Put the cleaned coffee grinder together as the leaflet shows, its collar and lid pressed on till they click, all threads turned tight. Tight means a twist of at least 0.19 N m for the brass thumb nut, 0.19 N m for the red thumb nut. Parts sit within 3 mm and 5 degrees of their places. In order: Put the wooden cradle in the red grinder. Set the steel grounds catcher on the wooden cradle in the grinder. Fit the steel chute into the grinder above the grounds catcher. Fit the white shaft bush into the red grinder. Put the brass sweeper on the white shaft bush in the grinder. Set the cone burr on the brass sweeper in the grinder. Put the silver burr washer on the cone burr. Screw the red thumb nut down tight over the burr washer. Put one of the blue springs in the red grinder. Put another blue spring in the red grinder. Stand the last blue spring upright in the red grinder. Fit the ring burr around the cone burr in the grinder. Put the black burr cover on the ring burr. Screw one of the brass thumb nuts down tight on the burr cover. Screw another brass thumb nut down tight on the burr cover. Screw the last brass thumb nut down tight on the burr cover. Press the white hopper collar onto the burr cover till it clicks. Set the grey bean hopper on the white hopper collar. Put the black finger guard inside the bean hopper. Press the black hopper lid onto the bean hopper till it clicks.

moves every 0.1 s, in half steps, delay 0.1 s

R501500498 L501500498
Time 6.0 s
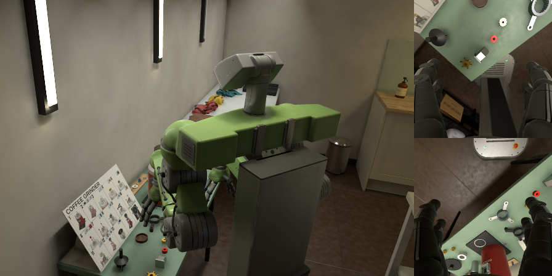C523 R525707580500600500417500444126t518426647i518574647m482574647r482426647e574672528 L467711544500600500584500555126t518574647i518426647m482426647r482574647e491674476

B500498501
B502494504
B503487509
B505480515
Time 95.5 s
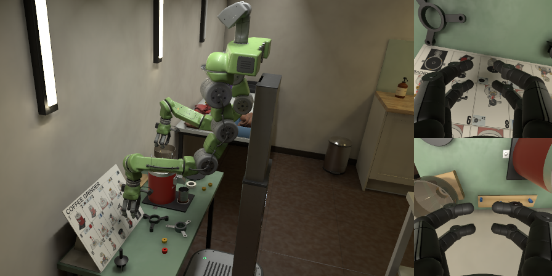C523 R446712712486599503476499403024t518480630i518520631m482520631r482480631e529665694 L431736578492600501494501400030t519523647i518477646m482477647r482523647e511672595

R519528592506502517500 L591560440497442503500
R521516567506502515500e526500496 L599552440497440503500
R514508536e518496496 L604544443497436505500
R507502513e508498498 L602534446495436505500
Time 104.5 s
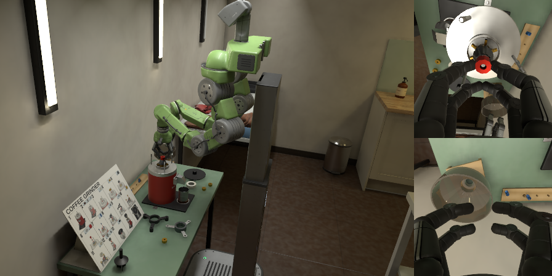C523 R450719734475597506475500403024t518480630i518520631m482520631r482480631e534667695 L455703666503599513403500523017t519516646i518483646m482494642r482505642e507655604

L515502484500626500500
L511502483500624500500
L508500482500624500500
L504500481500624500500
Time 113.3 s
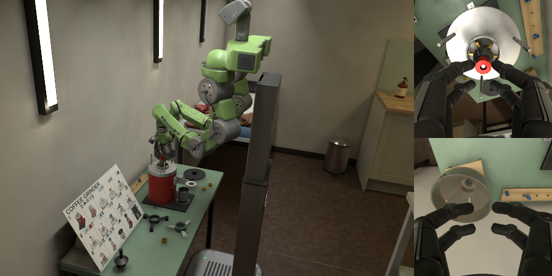C523 R450718734475597506475500403024t518480630i518520631m482520631r482480631e534668695 L456703665508599511420500560025t519521647i518479647m482480646r482520646e505660606

L488500501500376500500
L487498497500376500500
L487498495500376500500
L486500491500376500500
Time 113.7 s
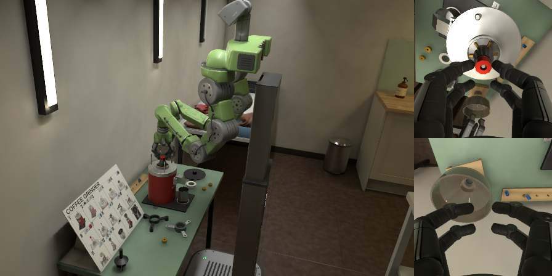C523 R450718734475597506475500403024t518480630i518520631m482520631r482480631e533668695 L453703666497599513403500474025t519521647i518479647m482479647r482521647e506665605

L489500488500376500500
L493500485500376500500
L496498482500376500500
L500498482500378498500
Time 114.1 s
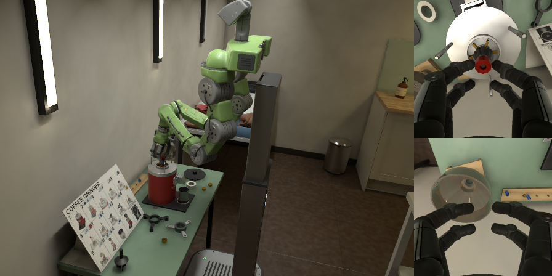C523 R450718734475597506475500403024t518480630i518520631m482520631r482480631e533668695 L450703664487599506459500409025t519521647i518479647m482479647r482521647e507667605

L504500483500378498500
L507500484500376500500
L509500486498376500500
L511498487500376498500
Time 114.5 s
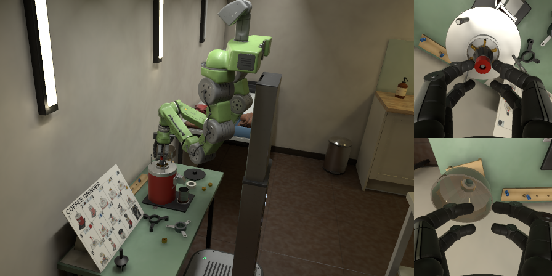C523 R450718734475597506475500403024t518480630i518520631m482520631r482480631e533668695 L450704660487599494545501411026t519521647i518479647m482479647r482521647e505667608

L514498491500378498500
L515500493500386500500
L513500493498422500500
L507500496500464500500t500497500i500503500m500503500r500497500
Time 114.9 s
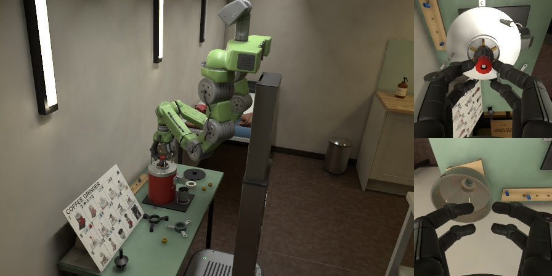C523 R449719734475597506475500403024t518480630i518520631m482520631r482480631e534668695 L453703658497599487597500477026t519521647i518479647m482479647r482521647e503664610

Lt500495500i500505500m500506500r500494500
Lt500495500i500505500
L502498498t500497498i500505498m500504498r500496498
L502498498500500500500t500491496i500513495m500511495r500489495
